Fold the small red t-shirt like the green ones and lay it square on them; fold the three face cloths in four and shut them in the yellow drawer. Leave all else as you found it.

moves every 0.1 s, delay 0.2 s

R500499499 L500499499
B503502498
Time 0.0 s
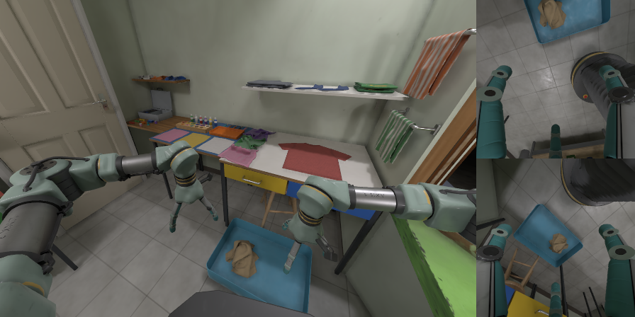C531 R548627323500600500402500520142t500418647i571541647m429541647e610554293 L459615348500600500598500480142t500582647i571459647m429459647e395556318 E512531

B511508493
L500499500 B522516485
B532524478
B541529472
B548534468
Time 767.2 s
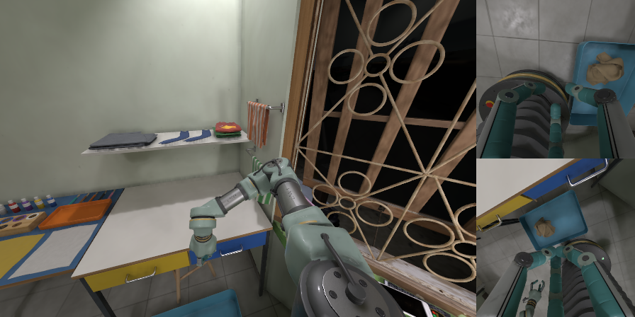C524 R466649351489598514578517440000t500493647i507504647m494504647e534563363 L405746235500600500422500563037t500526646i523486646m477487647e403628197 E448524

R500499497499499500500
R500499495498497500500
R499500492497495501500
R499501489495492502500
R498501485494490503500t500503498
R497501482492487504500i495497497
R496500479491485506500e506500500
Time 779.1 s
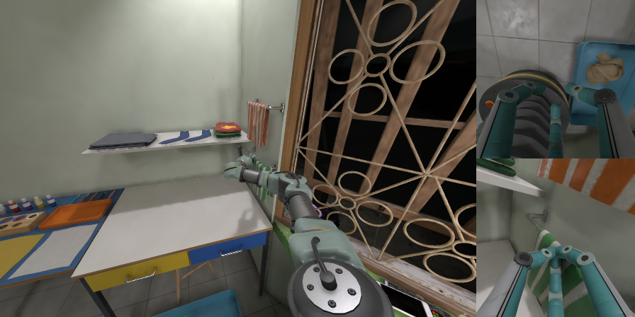C524 R519593460544514589587517454000t500494646i505502646m495503646e546576361 L405746235500600500422500563037t500526646i523486646m477487647e403628197 E448524

hold
hold
hold
hold
hold
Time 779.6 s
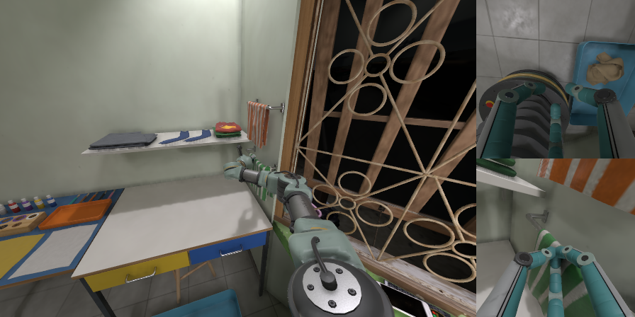C524 R519593461544514589587517454000t500494646i505502646m495503646e545576361 L405746235500600500422500563037t500526646i523486646m477487647e403628197 E448524

hold
hold
hold
hold
hold
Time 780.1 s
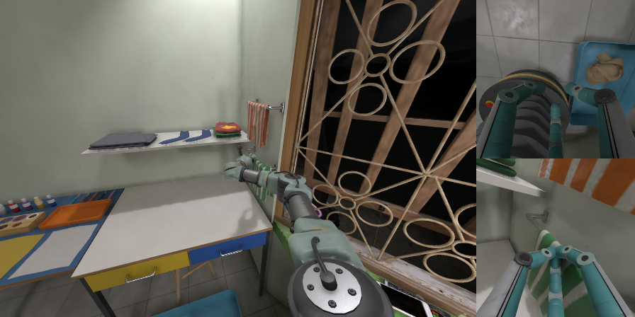C524 R519593461544514589587517454000t500494646i505502646m495503646e545576361 L405746235500600500422500563037t500526646i523486646m477487647e403628197 E448524

hold
hold
hold
hold
hold
hold
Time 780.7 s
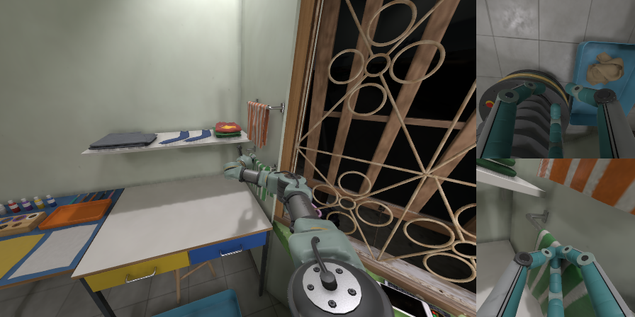C524 R519593461544514589587517454000t500494646i505502646m495503646e545576361 L405746235500600500422500563037t500526646i523486646m477487647e403628197 E448524

R501498501
R500498503
R499498506
R499498507
R499498508
R498498509
R498498509
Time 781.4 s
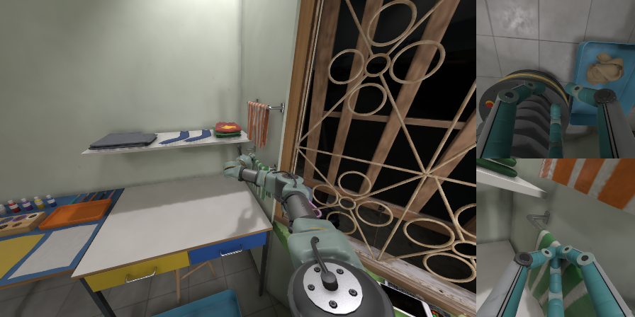C524 R519593463544514589587517454000t500494646i505502646m495503646e543576361 L405746235500600500422500563037t500526646i523486646m477487647e403628197 E448524

R498497509
R498497509
R498498508
R498498508
R498498508
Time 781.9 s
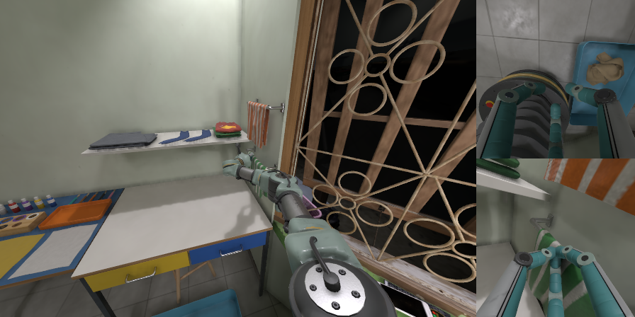C524 R517593467544514589587517454000t500494646i505502646m495503646e537576362 L405746235500600500422500563037t500526646i523486646m477487647e403628197 E448524

R499498508
R499498506
R500497504
R500498502
hold
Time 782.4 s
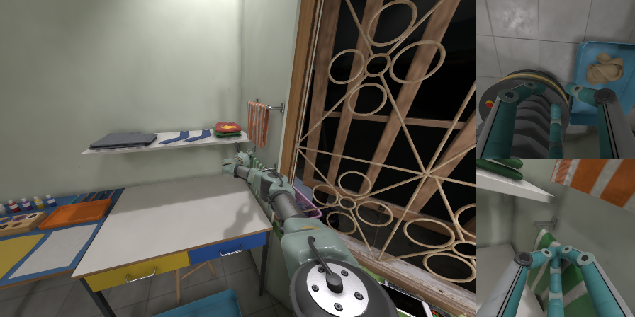C524 R516593472544514589587517454000t500494646i505502646m495503646e530576362 L406746235500600500422500563037t500526646i523486646m477487647e403628197 E448524

R501498499
hold
hold
hold
hold
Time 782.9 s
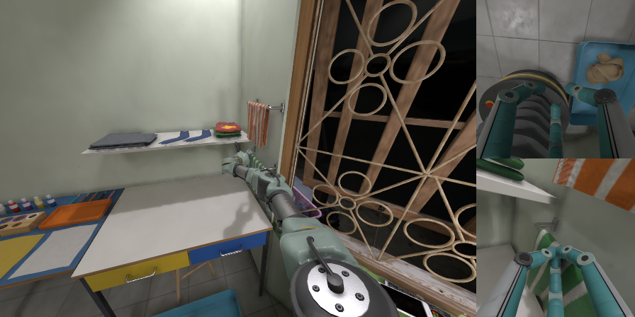C524 R516593473544514589587517454000t500494646i505502646m495503646e528576362 L405746235500600500422500563037t500526646i523486646m477487647e403628197 E448524

hold
hold
hold
hold
hold
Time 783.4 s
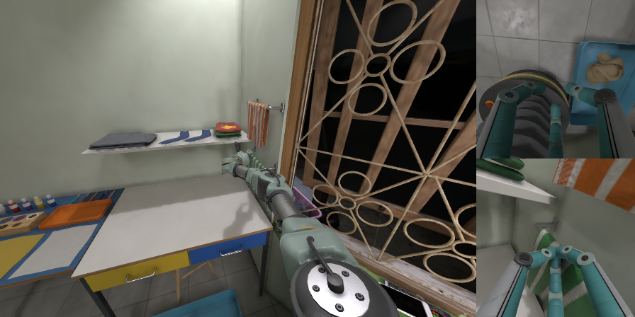C524 R516593473544514589587517454000t500494646i505502646m495503646e528576362 L405746234500600500422500563037t500526646i523486646m477487647e403628197 E448524

hold
hold
hold
hold
hold
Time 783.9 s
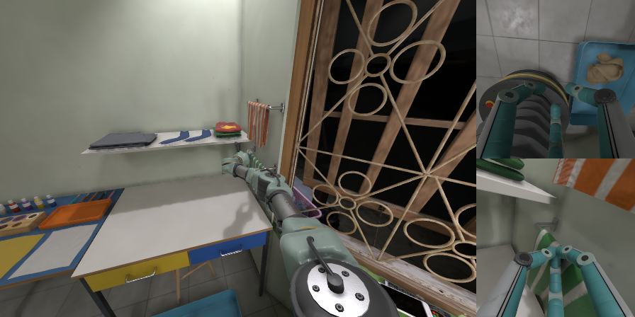C524 R516593473544514589587517454000t500494646i505502646m495503646e528576362 L405746234500600500422500563037t500526646i523486646m477487647e403628197 E448524

hold
hold
hold
hold
hold
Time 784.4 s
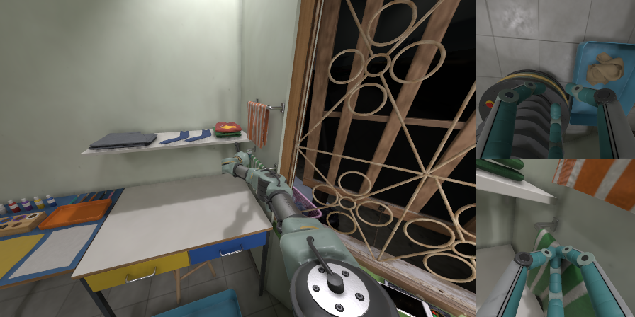C524 R516593473544514589587517454000t500493646i505502646m495503646e529576362 L406746234500600500422500563037t500526646i523486646m477487647e403628197 E448524

R499498496
R496498494
R492499491
R489499489
R488499488
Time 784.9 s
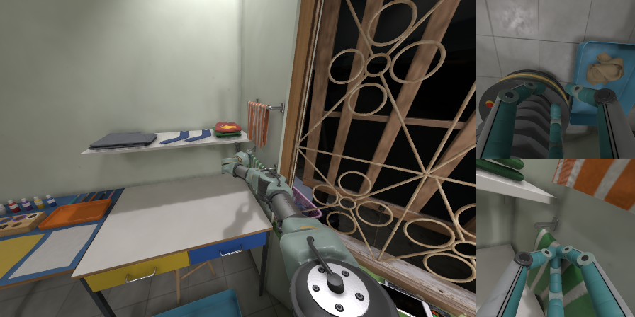C524 R516593473544514589587517454000t500494646i505503646m495503646e529576362 L405746234500600500422500563037t500526646i523486646m477487647e403628196 E448524

R488499488
R489499489
R490499490t500516491i481490486m520489486
R493498492t500509495i489494493m511493492
R495498494t500503499i496499499m503497498
